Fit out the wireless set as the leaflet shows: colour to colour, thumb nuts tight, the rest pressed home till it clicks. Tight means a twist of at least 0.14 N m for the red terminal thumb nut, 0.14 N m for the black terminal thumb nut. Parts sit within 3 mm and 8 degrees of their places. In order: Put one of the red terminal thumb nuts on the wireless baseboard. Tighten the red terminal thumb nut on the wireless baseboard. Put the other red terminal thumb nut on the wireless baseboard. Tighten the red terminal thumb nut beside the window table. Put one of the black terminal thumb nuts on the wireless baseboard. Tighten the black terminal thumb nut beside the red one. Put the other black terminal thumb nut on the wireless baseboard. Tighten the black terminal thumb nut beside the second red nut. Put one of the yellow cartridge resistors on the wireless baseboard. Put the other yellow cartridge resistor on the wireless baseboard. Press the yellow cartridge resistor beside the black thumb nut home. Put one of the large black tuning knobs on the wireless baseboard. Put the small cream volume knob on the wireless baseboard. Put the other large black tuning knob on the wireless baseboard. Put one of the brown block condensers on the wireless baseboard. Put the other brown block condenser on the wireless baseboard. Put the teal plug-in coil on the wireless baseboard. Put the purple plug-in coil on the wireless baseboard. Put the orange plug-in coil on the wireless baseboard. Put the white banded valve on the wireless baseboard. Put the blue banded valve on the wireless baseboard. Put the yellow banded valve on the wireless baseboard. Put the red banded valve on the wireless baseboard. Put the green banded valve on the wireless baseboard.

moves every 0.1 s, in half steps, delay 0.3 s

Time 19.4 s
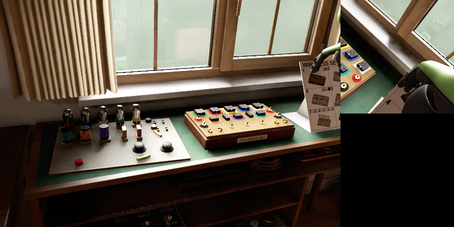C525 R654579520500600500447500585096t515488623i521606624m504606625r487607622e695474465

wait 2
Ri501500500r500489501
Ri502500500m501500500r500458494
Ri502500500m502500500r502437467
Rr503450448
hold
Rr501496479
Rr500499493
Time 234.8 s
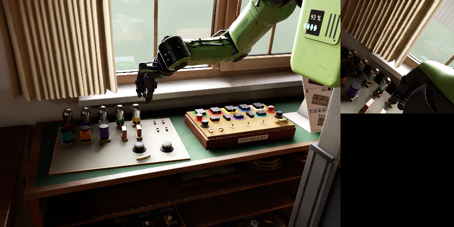C525 R482585462486598516457479588023t515528624i524566625m507566625r490540566e552548485

R499538498e500540500
R497548499e502544499
R500556500e504546499
R502550499e502546499
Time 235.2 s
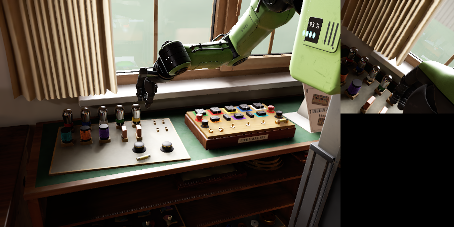C525 R483589462486598516457479588023t515528624i524566625m507566625r490540566e552551485

R502546499e502546499
R501546497e502546499
R499544498e500544500
R499544498e500544500
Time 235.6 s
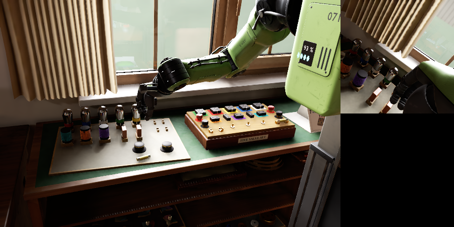C525 R482600462486598516457480588023t515528624i524566625m507566625r490540566e553561485

R501546497e502544499
R501546497e502546499
R499544498e500544500
R499544498e500544500
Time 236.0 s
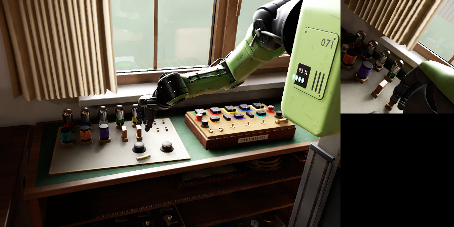C525 R482610462486598516457480588023t515528624i524566625m507566625r490540566e552571485

R502544499e500544500
R502536499e497542499
R499524498e496532501
R499510498e497516499
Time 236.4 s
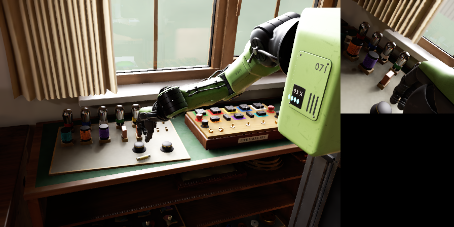C525 R482620462486598516457480588023t515528624i524566625m507566625r490540566e552581485

hold
hold
hold
hold
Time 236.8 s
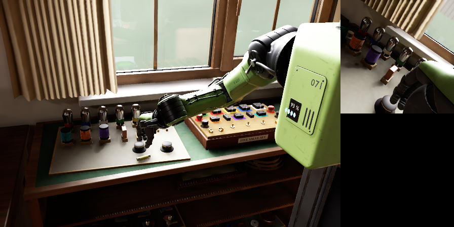C525 R482625462486598516457479588023t515528624i524566625m507566625r490540566e552588485

R498500487498494497500
R497502473495490496500
R497506473496490493500
R498510482497492492500
R498508489498496494500
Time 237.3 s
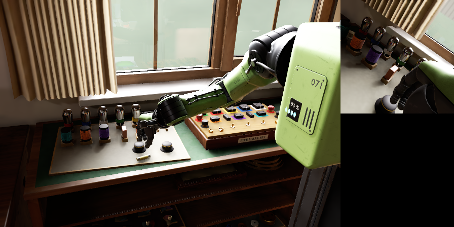C525 R482625461487598516455480587023t515528624i524566625m507566625r490540566e552588484

hold
hold
hold
R499514503499502498500
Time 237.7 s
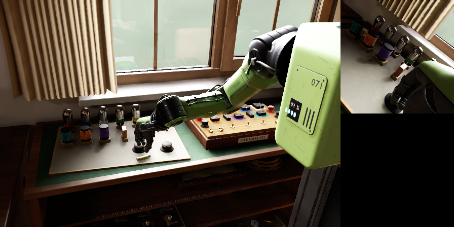C525 R482626456491599512450485585023t515528624i524566625m507566625r490540566e552593480

R498528504497504495500
R498538504495504496500
R496540505495502496500t500505500i500497500m500496500
R498534504496500498500i500491500m500495500
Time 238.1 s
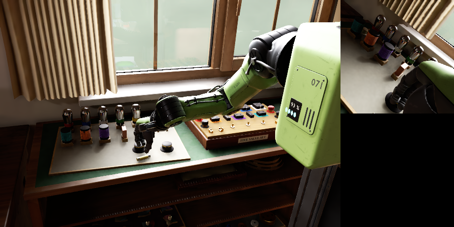C525 R482627457492599512450485585023t515528624i524566625m507566625r490540566e552593480

R498522501t500505500m500495500
R500510500t500504500i500496500m500495500
R500504500500500500500t500504500i500498500m500496500
Rt500502500i500501500m500499500
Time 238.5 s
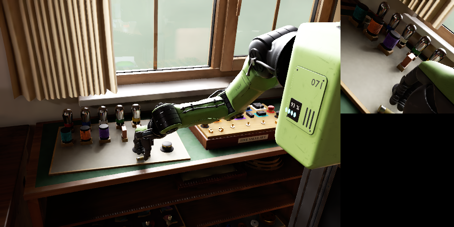C525 R481635457495599509451490587016t515531624i524563625m507562625r490540566e554596478

Rt501504499i499497500m500498499
Rt502509497i499495499m499495498r500500497
Rt502513496i499493498m499493497
Rr500500497
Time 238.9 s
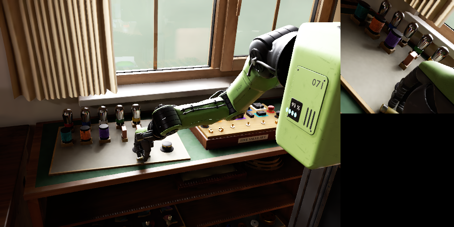C525 R481636457495600508451490587008t514534624i524558625m507558626r490540566e555596478

Rt502512496i499493497m500493497r500500497
R501500502t501509497i499495498m500495498
R501492502t501505499i499497499m500497499r500500497
R498482501503502501500r500501498
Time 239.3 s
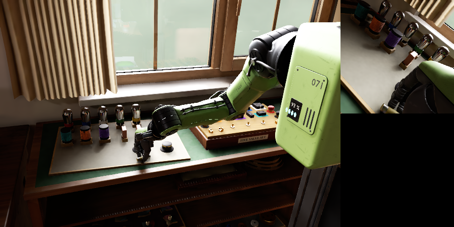C525 R481636457495600508451490587005t515536624i524557625m506557625r490540563e555596478

R487476502503506501500
R475480502502510499500r500501501
R462490508500514500500
R456498513499516498500t500506498
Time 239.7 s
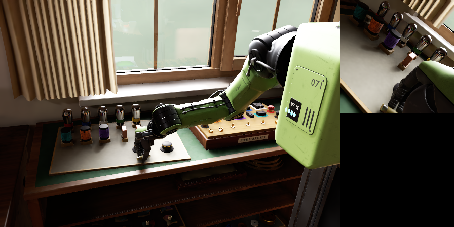C525 R481635457495599509451490587006t515535624i523557625m506557625r490540559e554596478

R471498510499510498500t500507498i500496499
hold
hold
hold
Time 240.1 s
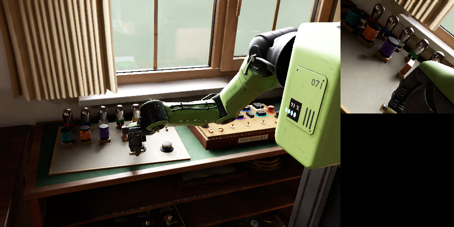C525 R474632459496599509460490591006t515535624i523557625m506557625r490541560e546599473

hold
R500494500e500492500
R500480500e500480500
R500464500e500466500
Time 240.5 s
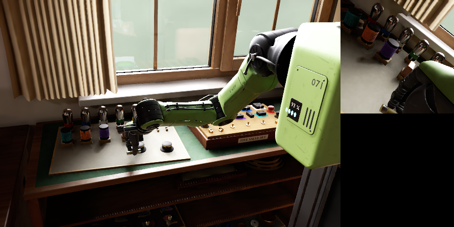C525 R473632459496599509461490592006t514535624i524556625m506557625r490541560e545599472

R500452500e497458499
R500444500e496454501
R500448500e497454502
R501452502e498456501
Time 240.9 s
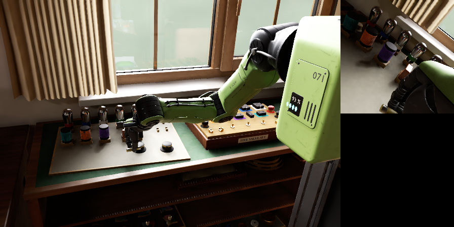C525 R472628459496599509461490592006t514535624i524556625m506557625r490541560e545595472

R501456502e500456500
R501454502e500456500
R501454502e500456500
R500454500e500456500
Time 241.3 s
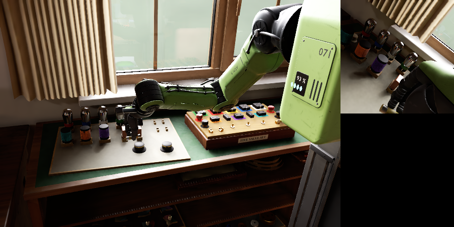C525 R472616459496599510461489592006t514535624i524556625m506557625r490541560e544585472

R500460500e502458499
R500470500e504460499
R501484502e504478499
hold
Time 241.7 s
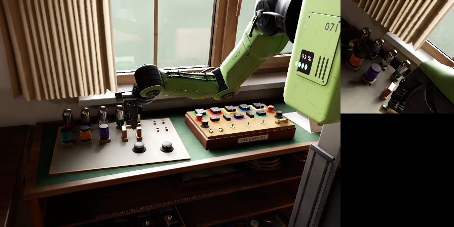C525 R472606459496599510461489592006t514535624i524556625m506557625r490541560e544575473

hold
R499498498
hold
hold
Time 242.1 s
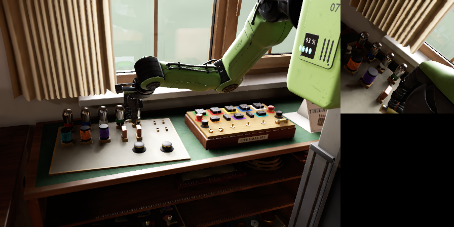C525 R473602460497599509461490592006t514535624i524556625m506557625r490541560e545569472

B497500500
B489500500
B479500500
B468500500
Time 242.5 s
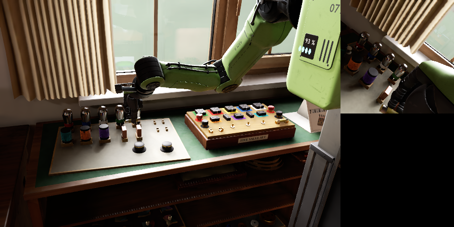C525 R472602459496599509461490592006t514535624i524556625m506557625r490541560e545569472

B459500500
B451500500
B444500500
B438500500
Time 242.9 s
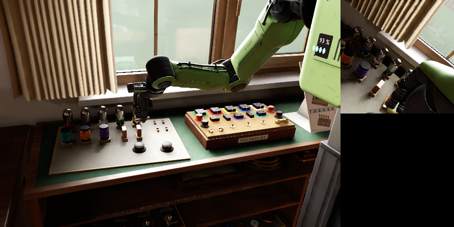C525 R482602463497599510461490592006t514535624i524556625m506557625r490541560e553569475

B435500500
B434500500
B433500499
B435500499
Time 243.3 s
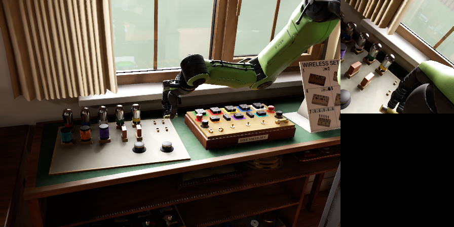C525 R506602470497599509461490592006t514535624i524556625m506557625r490541560e576569482

B439500500
B445500500
B452500500
R497500499500502500500 B460500500
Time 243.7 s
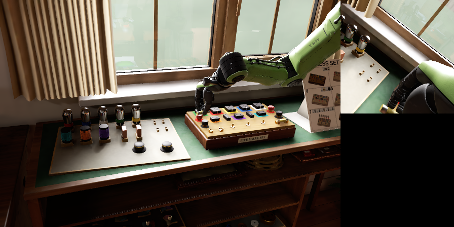C525 R534602480496599509461490592006t514535624i524556625m506557625r490541560e604569491

B469500500
B479500500
R496502498 B490500500
hold
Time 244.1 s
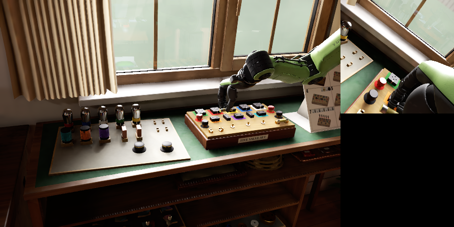C525 R553602486496599509462490592006t514535624i524556625m506557625r490541560e624569498

hold
hold
hold
R489502502498502501500
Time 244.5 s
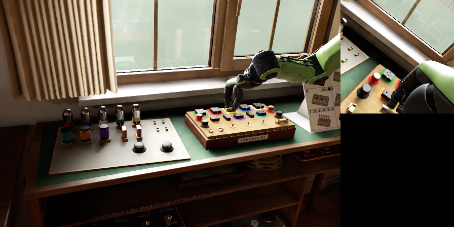C525 R557602487496599509462490592006t514535624i524556625m506557625r490541560e630570500

R473508503497504502500
R458526506494508502500
R453544510490510499500i499495498
R464560507489512498500
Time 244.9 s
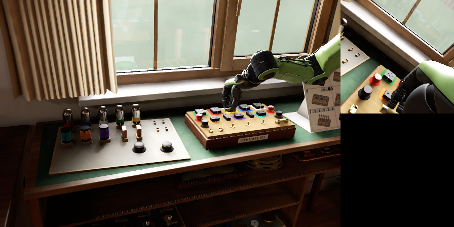C525 R555603487496600508463491592006t514535624i524556625m506557625r490541560e629570499

R477566506489510498500
R489554502492506498500
R497536499496502498500
R501518502
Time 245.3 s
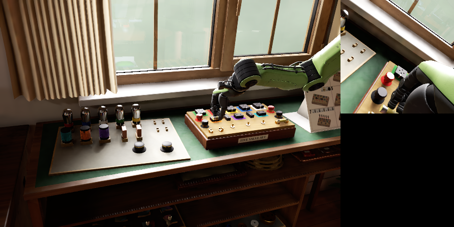C525 R546613488498600501470498596006t514535624i524556625m506557625r490541560e624573493

R501504502500500500500
hold
hold
R500502500500504500500
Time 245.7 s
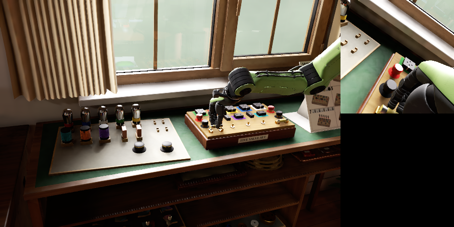C525 R545620489499600499472501596006t514535624i524556625m506557625r490541560e624575490

R500504500499508498500
R499508498499506498500
R499508498
R500508500
R500508500500500500500
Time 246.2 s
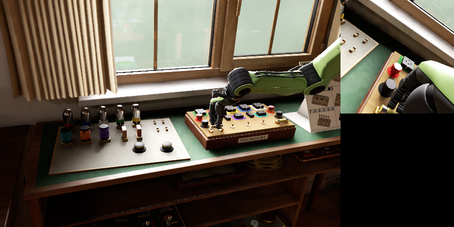C525 R546621489499600498475502597006t514535624i524556625m506557625r490541560e623576489

hold
hold
R500506500500500500500
R500510500
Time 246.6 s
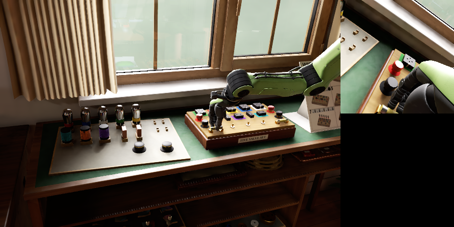C525 R545622489500600497476503597006t514535624i524555625m506557625r490541560e623576488

R500512500
R500512500499500498500t502508498i499497499m500498500
R500512500r500500501
R501510502
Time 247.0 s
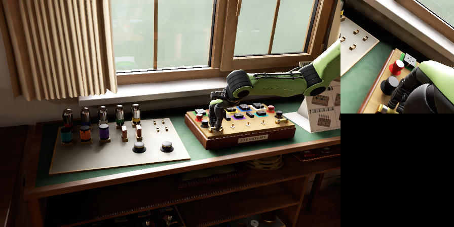C525 R545623489499600497476503597006t514535624i524555625m506557625r490541560e623576488

R501510502
Rt502509498i499495499m500496499
Rt502510497
hold
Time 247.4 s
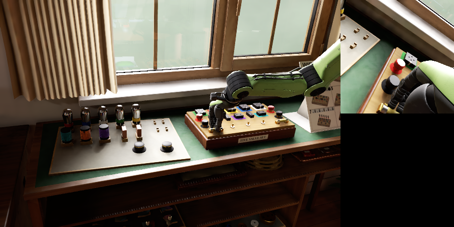C525 R545624489500600497476503597006t514535624i524556625m506557626r490541561e623576488

Rt503512496i499494498m499495498r500500499
R501504502500500500500
R501498502t503514495i498493497m499494497
R500498500
R500496500
R502496499500500500500
hold
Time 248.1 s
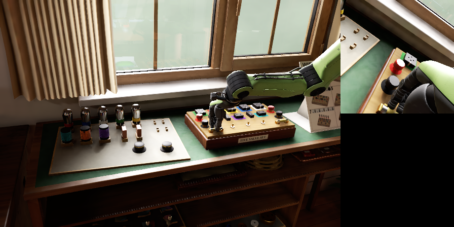C525 R545623489500600497476503597005t514536624i523555625m506557625r490541560e623576488

hold
R500498500t501507498i500496499m500497499
Rt499500500i500500501m500499500
Rt500499500i500502500m500502500
R500496500t500498500i499503500m500503500
R502488499t500497499i500504499m500504499
R504476499503500501500t500497500
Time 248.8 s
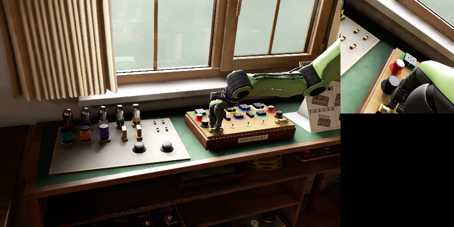C525 R545623489500600497476503597007t514535624i523556626m506558626r490541560e623576488

R523472506507498503500t501498500i500503500m500503500r500499502
R546474510511496505500i500503500r500499504
R552482513509498503500t501499500r500499504
R546492510507498500500i501501500r500500503
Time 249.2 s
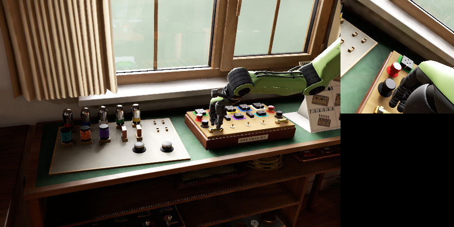C525 R546619489499600499476501597014t514532624i523560625m506562625r490541560e623576489

R525500505r500500502
R507502500
hold
hold
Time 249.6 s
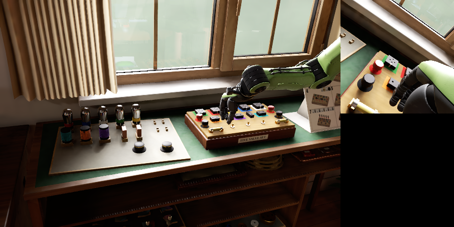C525 R556616492497600505473495596016t515531624i524563625m506563625r490540565e631572497

hold
hold
hold
hold
